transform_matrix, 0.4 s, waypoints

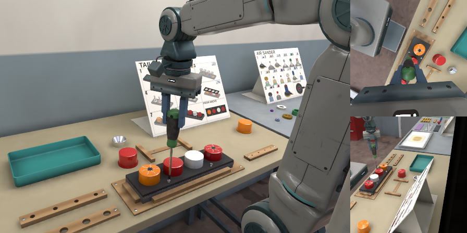R 370 31 1081, 0 -1 -100, 86 51 0, 31. Base. Camera -117 388 1351, 74 -55 -40, -57 -82 6
matrix: -0.505 0.863 0.001 0.370 0.863 0.505 -0.009 0.031 -0.008 -0.003 -1.000 1.081; gripper: 0.031
base: 0.000 0.000 0.000

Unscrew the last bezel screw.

matrix: 0.410 0.912 0.002 0.368 0.912 -0.410 -0.010 0.033 -0.008 0.006 -1.000 1.081; gripper: 0.000
